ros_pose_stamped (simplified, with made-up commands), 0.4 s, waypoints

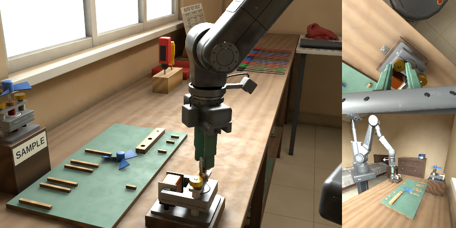R 362 256 124, 0 1 -100, -90 44 0, 26. Base. Camera -18 809 466, 61 -72 -35, -76 -65 0
pose: {position: {x: 0.3620, y: 0.2559, z: 0.1244}, orientation: {x: -0.527, y: 0.850, z: 0.002, w: 0.002}}
gripper: {position: 0.0262}
base: {forward: 0.0000, left: 0.0000, turn_left: 0.000}

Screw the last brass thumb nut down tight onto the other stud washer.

pose: {position: {x: 0.3607, y: 0.2552, z: 0.1279}, orientation: {x: -0.806, y: 0.591, z: 0.001, w: 0.000}}
gripper: {position: 0.0292}
base: {forward: 0.0001, left: 0.0002, turn_left: 0.000}
